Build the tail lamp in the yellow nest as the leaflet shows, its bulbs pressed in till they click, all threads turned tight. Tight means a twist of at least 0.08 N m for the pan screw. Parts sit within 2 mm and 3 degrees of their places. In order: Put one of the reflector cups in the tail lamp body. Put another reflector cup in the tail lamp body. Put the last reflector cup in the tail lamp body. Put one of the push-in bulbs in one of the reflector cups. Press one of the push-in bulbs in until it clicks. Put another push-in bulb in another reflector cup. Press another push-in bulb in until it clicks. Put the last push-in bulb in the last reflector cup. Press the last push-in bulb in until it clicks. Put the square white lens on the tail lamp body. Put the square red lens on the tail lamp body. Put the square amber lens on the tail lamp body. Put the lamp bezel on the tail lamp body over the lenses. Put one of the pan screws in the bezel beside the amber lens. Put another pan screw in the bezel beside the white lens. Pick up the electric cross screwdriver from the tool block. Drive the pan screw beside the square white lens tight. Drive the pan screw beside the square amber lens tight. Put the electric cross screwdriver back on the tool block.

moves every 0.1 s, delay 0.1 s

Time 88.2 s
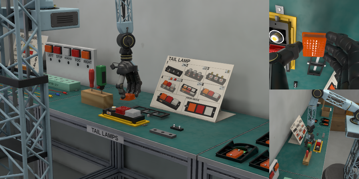C514 R486652809502600494559503580050t500462675i530535678m500535678r470535678e474468813

R465498456498508501500
R472503464498506500500
R479508473499504500500e519513487
R488513486e516516492
R495514493499501501500e511515497
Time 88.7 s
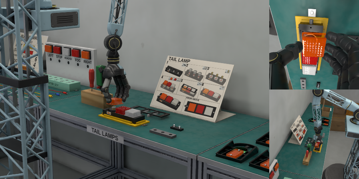C514 R472653790502600492568505573050t500462675i530535678m500535678r470535678e483468804

R499510499e504510501
Re502503500
R500500500
hold
hold
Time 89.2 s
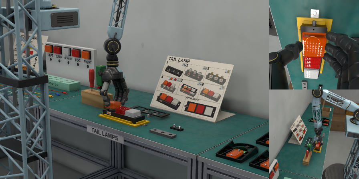C514 R471656790501600491568506573050t500462675i530535678m500535678r470535678e486473803

hold
R501503498501499499500e502504499
R502506496e505507498
R501507495e507509496
R501505495
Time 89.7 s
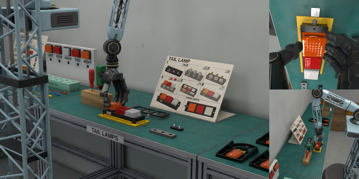C514 R471657789502600492568505573050t500462675i530535678m500535678r470535678e487474803

R500504496
R500504498
R500503501
R500502503
R499502504
